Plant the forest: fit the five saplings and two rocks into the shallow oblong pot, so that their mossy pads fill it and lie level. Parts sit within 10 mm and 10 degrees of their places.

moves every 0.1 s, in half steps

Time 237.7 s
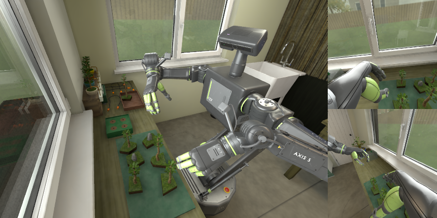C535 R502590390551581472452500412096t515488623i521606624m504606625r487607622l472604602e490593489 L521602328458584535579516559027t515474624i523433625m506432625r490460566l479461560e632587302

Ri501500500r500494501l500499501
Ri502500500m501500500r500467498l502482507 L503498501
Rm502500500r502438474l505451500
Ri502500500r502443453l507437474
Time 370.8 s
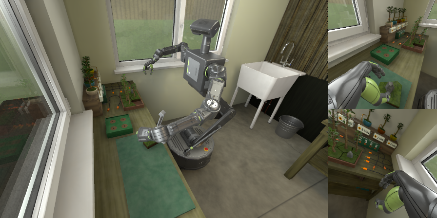C535 R465641608497599486400496493035t515522624i524572625m506572626r490540566l479539559e554588660 L483652405514582556597500475047t515484624i524422625m506422625r490460566l478461560e562607406

L507544526
L505540522
L505534518
L505524513
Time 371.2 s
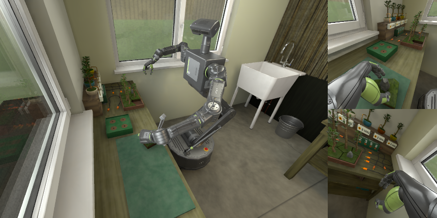C535 R465641608497599486400496493035t515522624i524572625m506572626r490540566l479539559e554588660 L484661409514582556597500475047t515484624i524422625m506422625r490460566l478461560e565610406

L504512507
hold
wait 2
Lt500495500i500505500m500504500
hold
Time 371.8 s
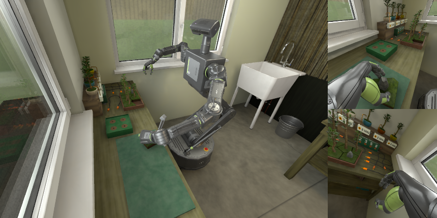C535 R465641608497599486400496493035t515522624i524572625m506572626r490540566l479539559e554588660 L484662410514582556597500475046t515483624i524423625m506422625r490460566l478461560e566611406

Li500505500m500504500
Lt500496500i500505500m500504500
Li500505500m500504500
Lt500497500i500505500m500504500
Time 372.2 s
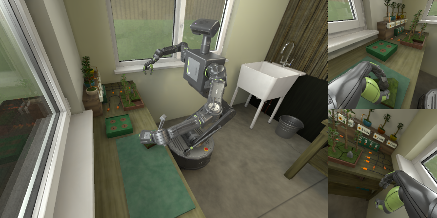C535 R465641608497599486400496493035t515522624i524572625m506572626r490540566l479539559e554588660 L484662410514582556597500475034t515478624i524430625m506428625r490460566l478461560e566611406

Lt500497500i500505500m501504500
Lt500497500i500505500m501504500
Lt500497500i500505500m500504500
Lt500496500i500505500m500504500
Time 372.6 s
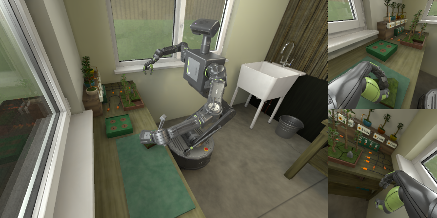C535 R465641608497599486400496493035t515522624i524572625m506572626r490540566l479539559e554588660 L484662410514582556597500475026t515475624i524436625m507433625r490460566l478461560e566611406

Lt500496500i500505500m500504500
Lt500501500i500501500m500504500
Lt501491498i499505498m500503499r500500499l501500499
Lt502480494i498509497m499507497r500500497l501500497
Lt503471490i498513495m499511495
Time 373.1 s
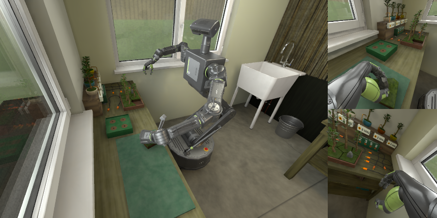C535 R465641608497599486400496493035t515522624i524572625m506572626r490540566l479539559e554588660 L484662410514582556597500475021t515473624i524439625m506435625r490460565l479461559e566611406

Lr500500497
L500494500t503473490i498514495m500512495r500500497l501499497
L500484500
L500468500r500500497
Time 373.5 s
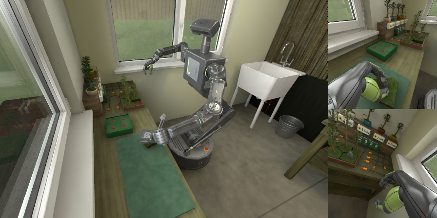C535 R465641608497599486400496493035t515522624i524572625m506572626r490540566l479539559e554588660 L484660410514582556597500475020t515472624i524439625m507435625r490460561l479460555e566610406

L500454500m499513495r500500497l500500498
L500452500
L500460500
L500476500r500499498l500499498
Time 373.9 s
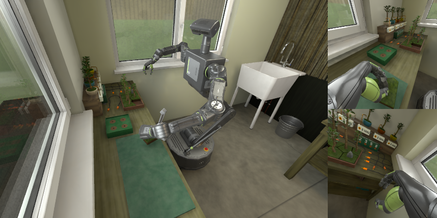C535 R465641608497599486400496493035t515522624i524572625m506572626r490540566l479539559e554588660 L484652410514582556597500475020t515472624i524439625m506435625r490460558l479460553e568607404

L500488500
hold
Lr499499499l500499499
hold
L500492500498498501500
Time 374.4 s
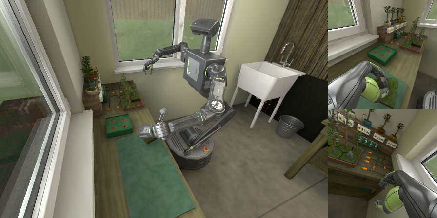C535 R465641608497599486400496493035t515522624i524572625m506572626r490540566l479539559e554588660 L484651410514582556597500475020t515472624i524439625m506435625r490458556l478459551e568607404

L501484502498492501500r500498499
L495474512499484503500
L486466530499476503500e537480485
L476462553499472503500
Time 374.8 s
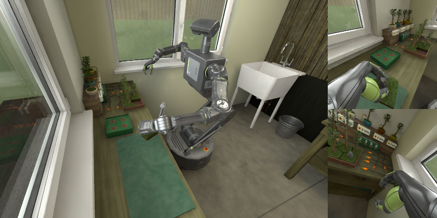C535 R465641608497599486400496493035t515522624i524572625m506572626r490540566l479539559e554588660 L481646415505582556599501489020t515472624i524439625m506435625r490457556l478459551e574605402

L471466577499470503500
L472472592500472504500
L476476599500476504500
L481480596499478503500
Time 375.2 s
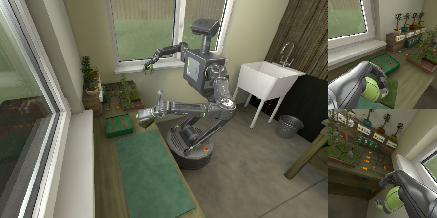C535 R465641608497599486400496493035t515522624i524572625m506572626r490540566l479539559e554588660 L475641435493583555600503508020t515472624i524439625m506435625r490457556l478459551e578601401

L484484593501480502500
L488486584501482502500e479486502
L490490580501484502500e477490503
L491490577499484503500e472498506
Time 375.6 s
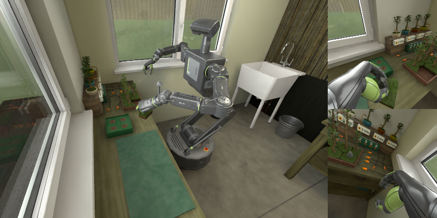C535 R465641608497599486400496493035t515522624i524572625m506572626r490540566l479539559e554588660 L472639453485583554598505521020t515472624i524439625m506435625r490457556l478459551e575599401

L492492579500484500500
L493492585500482500500
L493492594499480503500
L493494601499476503500
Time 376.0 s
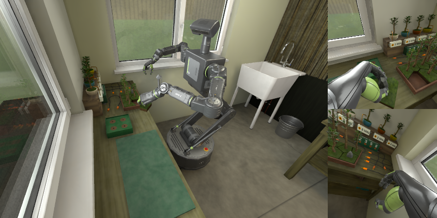C535 R465641608497599486400496493035t515522624i524572625m506572626r490540566l479539559e554588660 L471638472477583550594506534020t515471624i524439625m506435625r490457556l478459551e565602404

L491494602499474503500
L487498604499474503500e402530563
L486500601497472504500e396522578
L482506598497468504500e398526593
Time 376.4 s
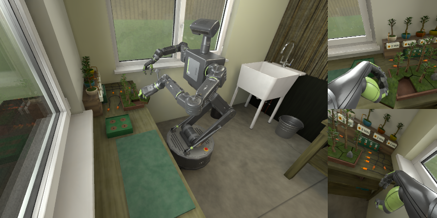C535 R465641609497599486400496493035t515522624i524572625m506572626r490540566l479539559e554588660 L467638495465584543585508553020t515472624i524439625m506435625r490457556l478459551e544609417

L476512595496464502500e401530612
L468520580496464502500e416526615
L460526565496464502500e433522613
L455532542496464502500e453520600
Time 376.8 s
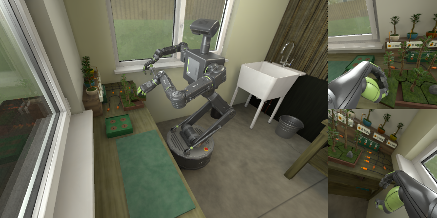C535 R465641609497599486400496493035t515522624i524572625m506572626r490540566l479539559e554588660 L458644511455584530567510573020t515472624i524439625m506435625r490457556l478459551e526615441

L454536524496466502500e468518585
L462536509496474502500e481514562
L475526500498482501500e490510537
L489512497501490502500
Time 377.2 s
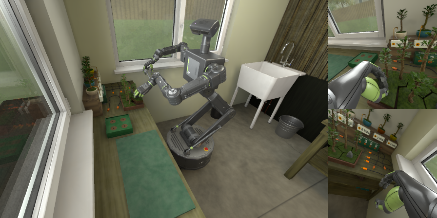C535 R465641609497599486400496493035t515522624i524572625m506572626r490540566l479539559e554588660 L451651512450584519553512584020t515472624i524439625m506435625r490457556l478459551e521618455

L499504498
hold
L502498499500500500500
hold
Lt504474491i497514495m500514494
hold
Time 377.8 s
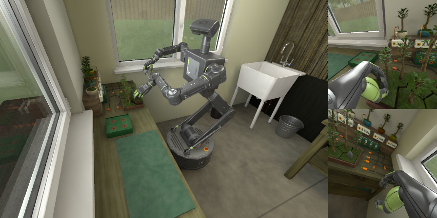C535 R465641609497599486400496493035t515522624i524572625m506572626r490540566l479539559e554588660 L450651512449584519552512584020t515472624i524439625m506435625r490457556l478459551e521619456

hold
L503496496499498498500
L503498496
L504502498499498498500
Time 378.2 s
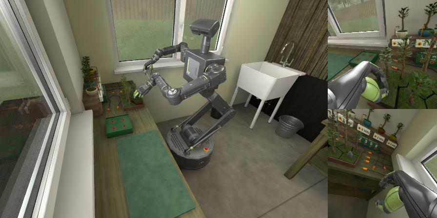C535 R465641609497599486400496493035t515522624i524572625m506572626r490540566l479539559e554588660 L450652512450584518551512585020t515472624i523439625m506435625r490457556l478459551e521619456

L504506498
L502508499
L501510497
L502506499
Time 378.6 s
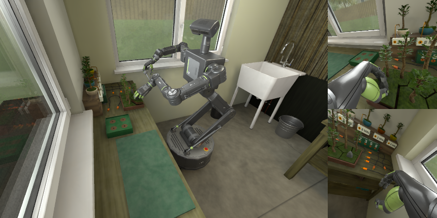C535 R465641609497599486400496493035t515522624i524572625m506572626r490540566l479539559e554588660 L451654512450585518551512585020t515472624i523439625m506435625r490457556l478459551e522620456

L501502502
L501498506
L502498508
L501498506502500499500
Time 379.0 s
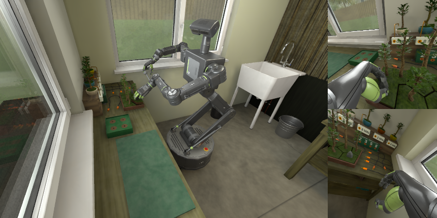C535 R465641609497599486400496493035t515522624i524572625m506572626r490540566l479539559e554588660 L450655513450585518551512585020t515472624i523439625m506435625r490457556l478459551e521621458

L501500502504500498500
L501502497509500495500
L499506494512500493500
L500508491512500493500
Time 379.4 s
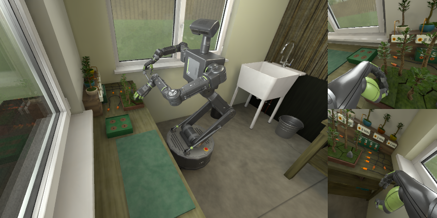C535 R465641609497599486400496493035t515522624i524572625m506572626r490540566l479539559e554588660 L450656513453585523551506586020t515472624i523439625m507435625r490457556l478459551e522622457

L500508491511500494500
L501506493507500496500
L502506495505500497500
hold
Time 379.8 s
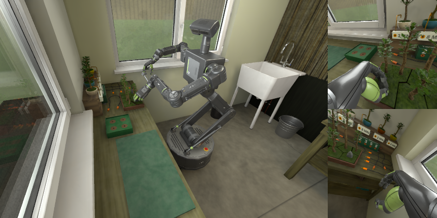C535 R465641609497599486400496493035t515522624i524572625m506572626r490540566l479539559e554588660 L450658512456585528552499586020t515472624i523439625m507435625r490457556l478459551e523623455

L501498497
hold
L502496499
hold
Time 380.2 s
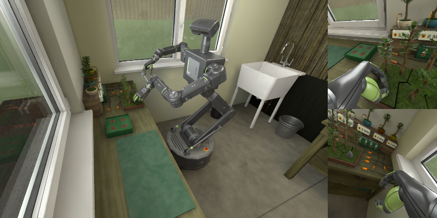C535 R465641609497599486400496493035t515522624i524572625m506572626r490540566l479539559e554588660 L450658512456585528551499586020t515472624i523439625m507435625r490457556l478459551e524623455

L500500500
L501504502
L501506502e497496504
L500504500
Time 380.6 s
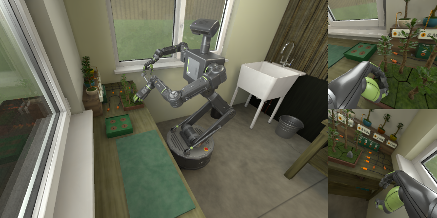C535 R465641609497599486400496493035t515522624i524572625m506572626r490540566l479539559e554588660 L449660513456585528552499586020t515472624i523439625m507435625r490457556l478459551e523623455

L501500497
hold
hold
L502498499
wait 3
Lt502486496i499507498m499507497
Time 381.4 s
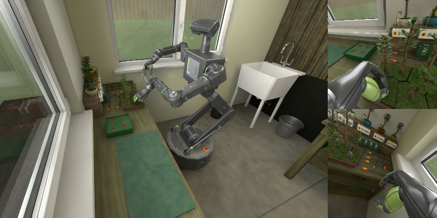C535 R465641609497599486400496493035t515522624i524572625m506572626r490540566l479539559e554588660 L449661513456585528551499586020t515472624i523439625m507435625r490457556l478459551e524623455

L504494498t499500500i500501500m500501500
Lt500502500i500498500m500498500
L503492496t500504500i500496500m501496500
L507486496t501508500i500488500m500490500r500501502l500501501
